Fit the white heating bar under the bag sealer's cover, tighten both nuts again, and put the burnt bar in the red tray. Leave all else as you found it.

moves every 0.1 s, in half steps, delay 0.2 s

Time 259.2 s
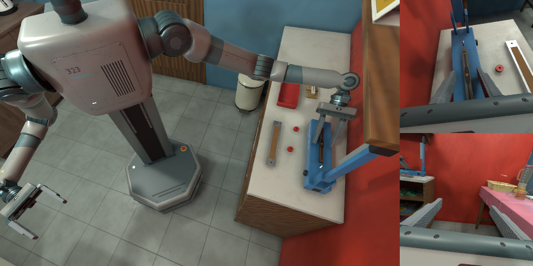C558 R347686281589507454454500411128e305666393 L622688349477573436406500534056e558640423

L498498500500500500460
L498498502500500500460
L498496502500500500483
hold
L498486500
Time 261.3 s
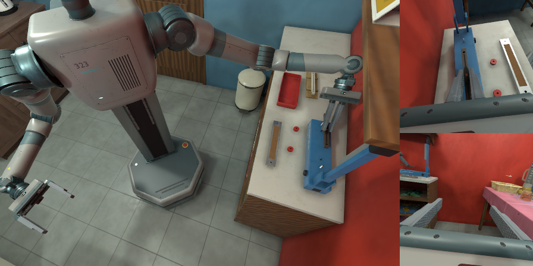C558 R353687286590507457457500410128e310666399 L626678361478574436405500533015e563637439

B458547526
B461544525
B465539522
B471532518
B479524514
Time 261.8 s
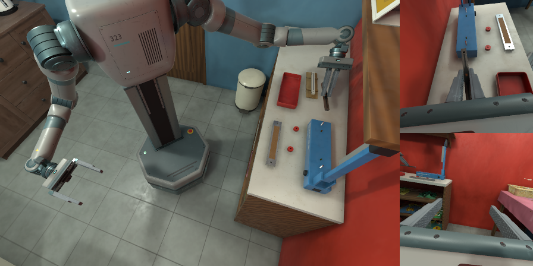C558 R380686313594507466466500406128e324666419 L644678415484573434403500523015e573637482

B489514508
hold
hold
hold
hold
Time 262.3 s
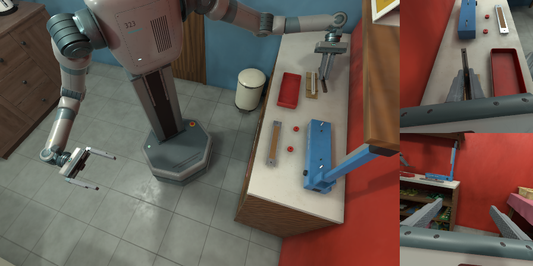C558 R390686325595507470470499405128e330666428 L649678438487573433402500519015e576637502

hold
hold
hold
L496496500
hold
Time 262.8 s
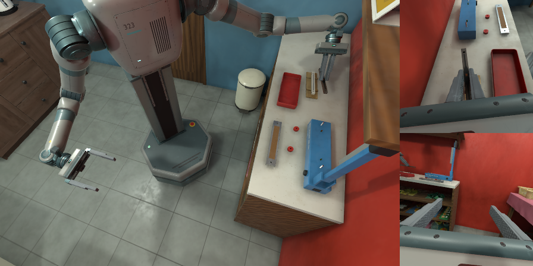C558 R390686324595507470470500405128e330666428 L649678437487573433402500519015e576637501

hold
hold
L465508508500504500500
L430520515500508500500
L393534523500514500500
L376538527498516500500
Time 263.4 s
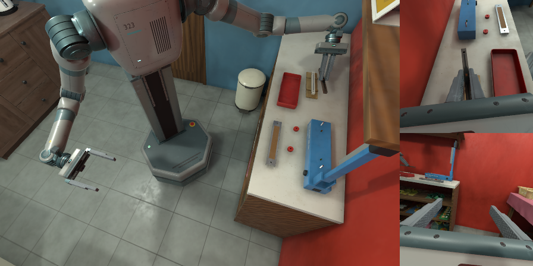C558 R390686324595507470470500405128e330666428 L648679437487573433402500519015e575638502

L370542529500518500500
L374548529500518500500
L405562520500514502500
L440576512
L474572503500504502500
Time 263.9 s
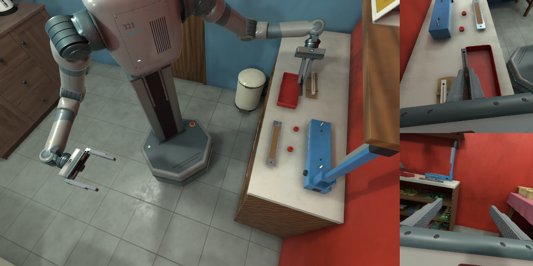C558 R389686324595507470470500405128e330666428 L623688443480574435405501530015e557650513

L492558501500502500500
L500532500
hold
hold
hold
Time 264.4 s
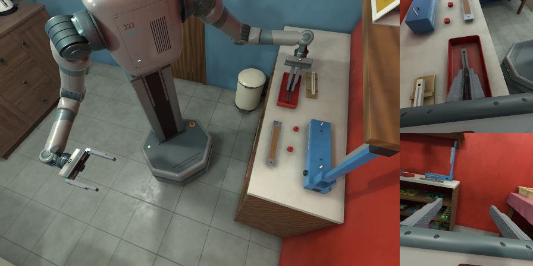C558 R390686324595507470470500405128e330666428 L616702445477573436406500534015e551655513

hold
L498500500500500500521
hold
hold
hold
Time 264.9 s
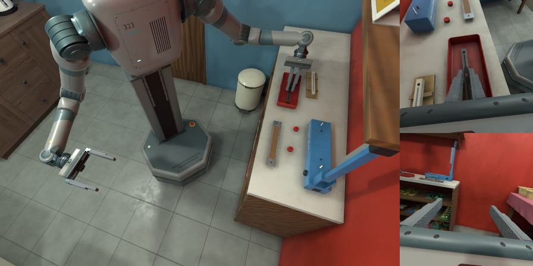C558 R389686324595507470470500405128e330666428 L616702445477573436406500534032e551655513

L498488500
L498474500
L506452503
L519428506
L551422513
L592440524502498500500
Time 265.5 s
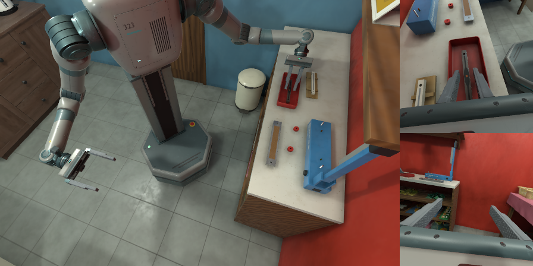C558 R390686324595507470470500405128e330666428 L616699445477573436406500534036e551655514

L621466533
L631484540502496500500
L624490541500494498500
L607494537
L581494531
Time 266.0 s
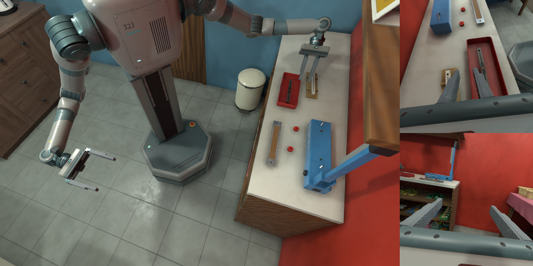C558 R390686324595507470470500405128e330666428 L635688450477573436406499533036e568642510

L546496519502496498500
hold
hold
hold
hold
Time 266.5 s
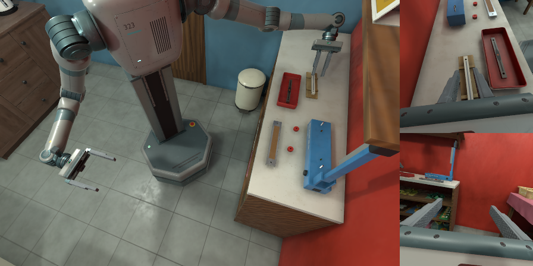C558 R390686324595507470470500405128e330666428 L652687456479573435405500530036e581630500

L494526495
L493554491
L493568491
L496556496
L498532500
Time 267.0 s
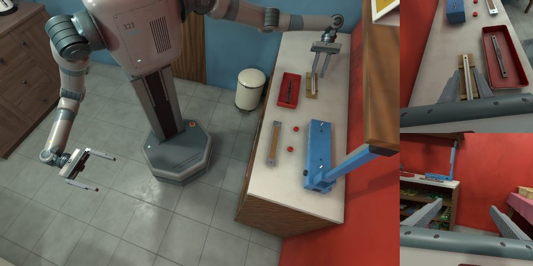C558 R390686324595507470470500405128e330666428 L651691455480574435405500530036e580631499

L498512500
hold
hold
hold
L498498502500502500464
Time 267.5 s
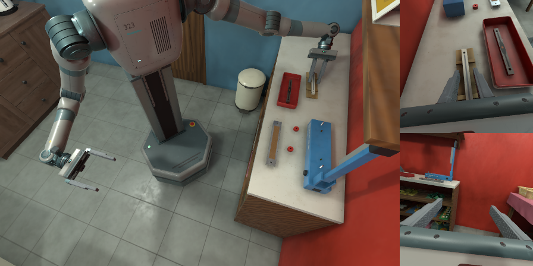C558 R390686324595507470470500405128e330666428 L651699454480574435405500530036e581633495

hold
hold
hold
L498494500
L498474500
L498450500500498500500
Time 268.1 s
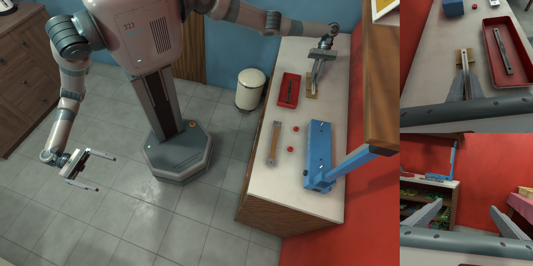C558 R390686324595507470470500405128e330666428 L651699455479574435405500530015e582632495

L492418495498490500500
L487396491494480499500
L479394486492472501500
L477404486490468501500
L481434490492474503500
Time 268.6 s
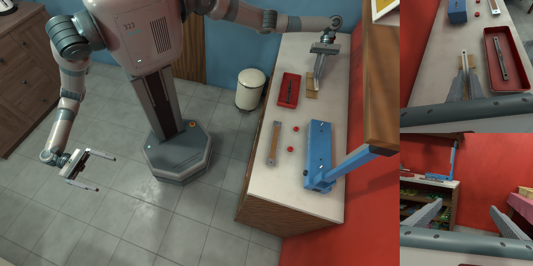C558 R390686324595507470470500405128e330666428 L651688454483574434403500525015e577634503

hold
L496488498
hold
hold
hold
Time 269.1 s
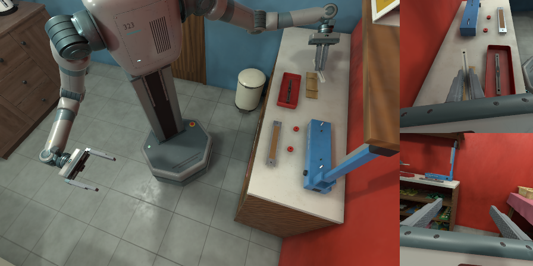C558 R389686324595507470470500405128e330666428 L647675452493571429400500510015e569639511

hold
L496496500
L496496500
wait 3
B503496497
B511488492
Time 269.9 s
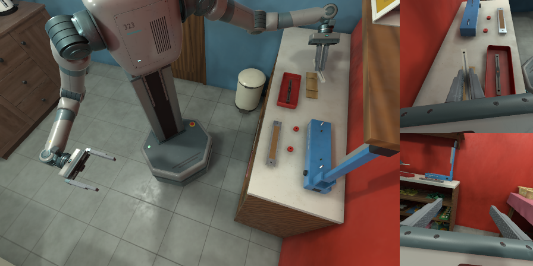C558 R390686324595507470470500405128e330666428 L647675452493570429400500510015e569639511

B520478485
B528468478
B534460472
B539454469
B541451467
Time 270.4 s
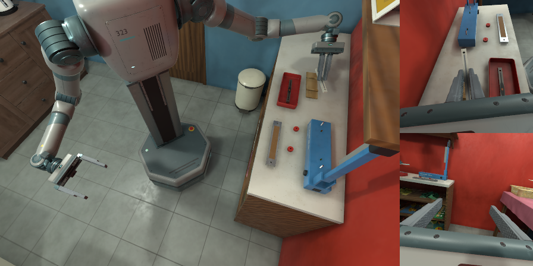C558 R379686314593507465465500406128e326666421 L643675428489570429401500515015e568639495

B541451466
B540453467
B537458470
B531464475
B524472481
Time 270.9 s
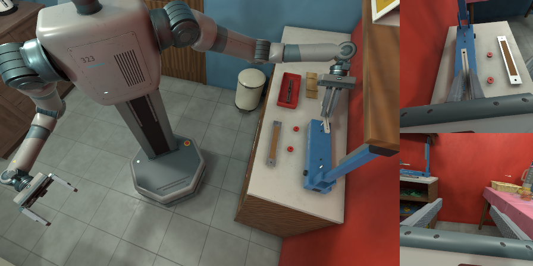C558 R354686292589507455455500411128e312666404 L629674377482570431403500526015e561639448

B516482487
B507492494
hold
hold
hold
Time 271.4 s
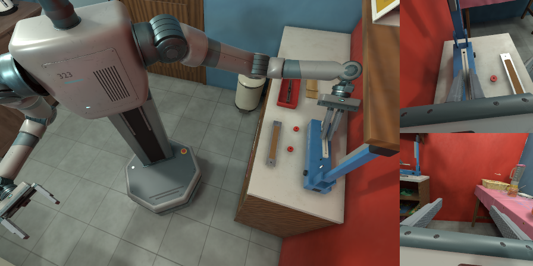C558 R338686281586507450450500414128e304666396 L618674348478571433405500531015e555639424

hold
hold
hold
hold
hold
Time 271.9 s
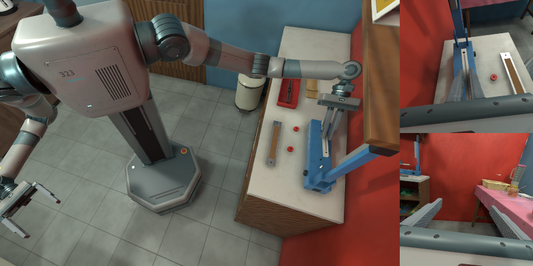C558 R339686281586507450449500414128e304666396 L619674349478570433405500531015e555639424

L508518499504502498500
L518540500508506497500
L516552500508506497500
L510548501
L502530500
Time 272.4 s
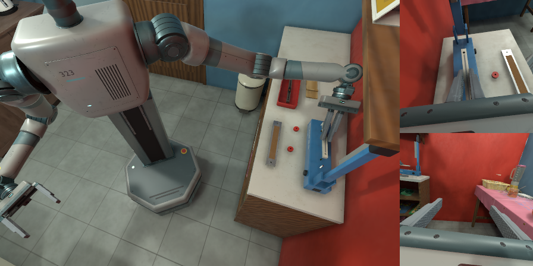C558 R339686282586507450449500414128e304666396 L620679349476572435406500534015e556638423

L498512502
hold
hold
hold
L498500500
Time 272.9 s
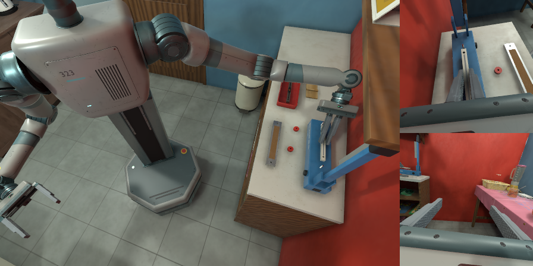C558 R339686282586507450449500414128e304666396 L621684349477573436406500534015e557638420

L500502500502498498500
L500506500
L498508500
L498510500500500500500
L498512500
L498512500
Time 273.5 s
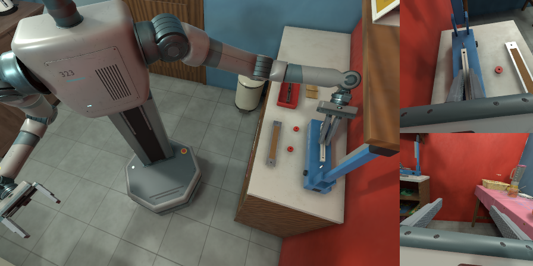C558 R339686282586507450449500414128e304666396 L622686349478574437406500533015e557638420

L498510500
hold
L498500502
L498500502
hold
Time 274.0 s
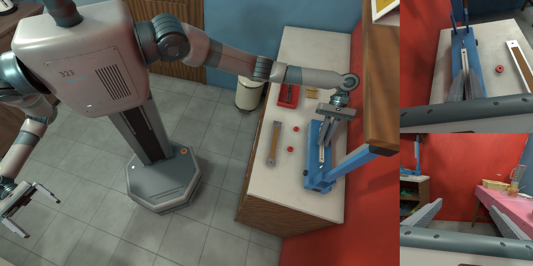C558 R339686282586507450449500414128e304666396 L622688349477574436406500534015e557639419

hold
L498500500500500500540
L498500500500500500540
L498498500500500500524
hold
L498490502
L498476502
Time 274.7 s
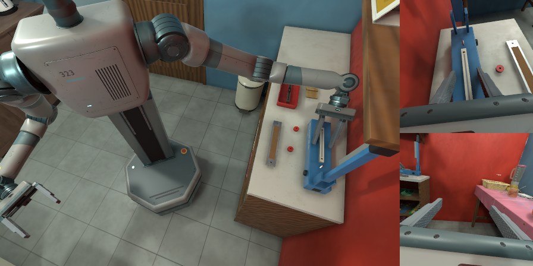C558 R339686282586507450449500414128e304666396 L622689349477573436406500533056e557639419

L485458505
L461442512
L425446522498502500500
L392466531
L369490537
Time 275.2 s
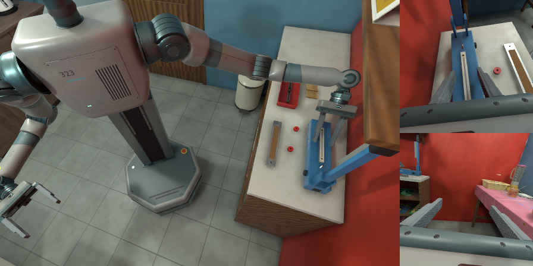C558 R339686281586507450449500414128e304666396 L619683350477574436406500533056e555639423

L359508540498500502500
R498500500 L357520539
L359528540
L382538534
L421552528
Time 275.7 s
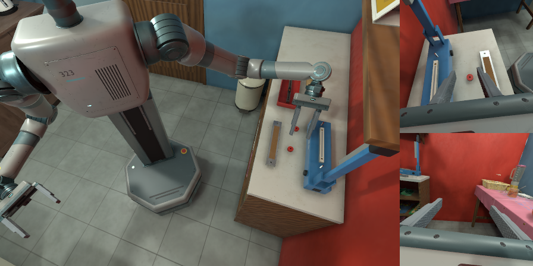C558 R339686282586507449449500414128e304666396 L593681357478573436406501533056e536652440

L460550518
L485534508
hold
L498504500
hold
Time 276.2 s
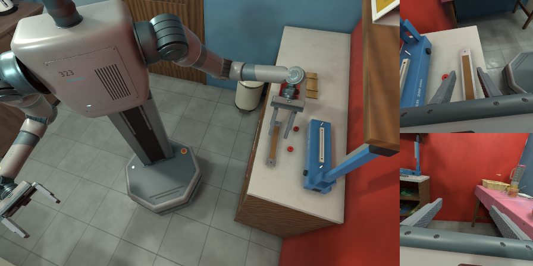C558 R339686282586507450449500414128e304666396 L577690363477573435406500534056e520659446

hold
hold
hold
L502500498
hold
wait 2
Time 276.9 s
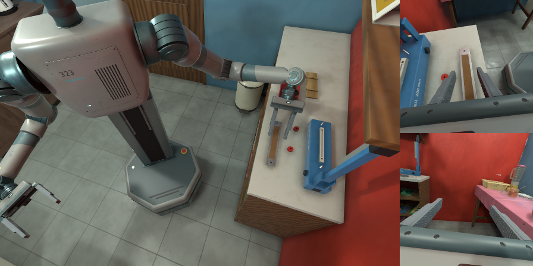C558 R339686282586507450449500414128e304666395 L577691363477573435406500534056e520659446

hold
L496528496
L495556491
L495568491
L498556496
L500532498
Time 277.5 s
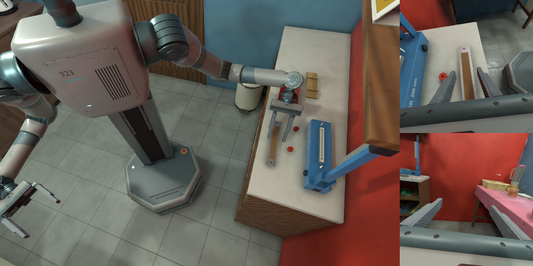C558 R339686282586507450449500414128e304666395 L577697362477573435406500534056e519660445

L498516500
hold
hold
hold
L500498500500500500460
L500498500500500500460
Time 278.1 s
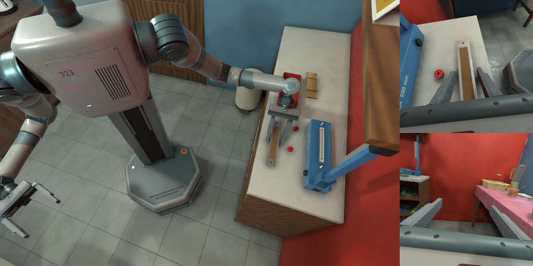C558 R339686282586507450449500414128e304666395 L576703362477573435406500534056e517663444

L500498500500500500460
L500498500500500500490
L500496500500500500490
L500478500500500500490
L500454500
L500420500
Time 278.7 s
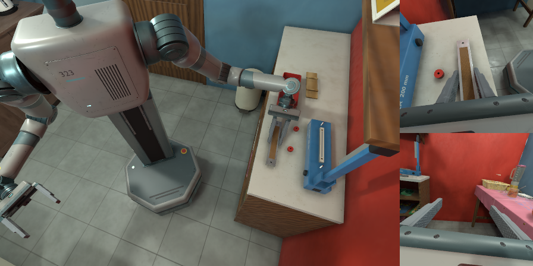C558 R339686282586507450449500414128e304666395 L577703362477573435406500534039e517662444

L506398497
L535398490
L569416479
L602446470
L620470464
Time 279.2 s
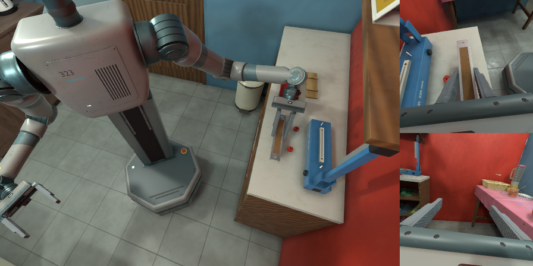C558 R339686282586507450449500414128e304666395 L578689362477573436406500534039e523658446

L628486465
L630488465
L624488467
L614490468
L585502475
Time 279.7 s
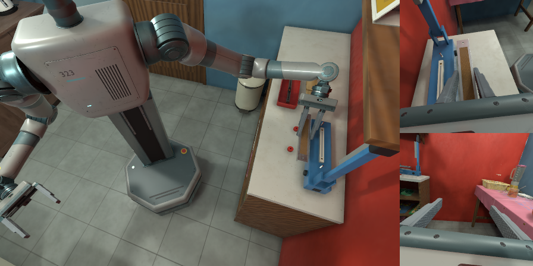C558 R339686281586507450449500414128e304666395 L604679354475572435406499535039e545646434

L554514484
L525516493
hold
hold
hold
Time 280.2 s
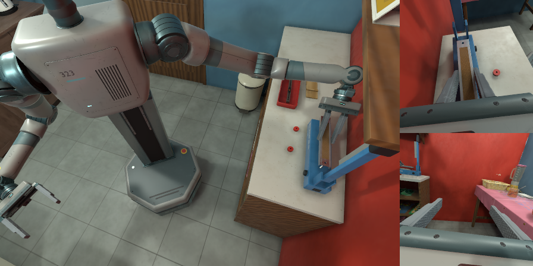C558 R339686281586507450449500414128e304666395 L621681349476573435406499534039e558636421

hold
hold
L496498502
hold
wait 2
L498508500
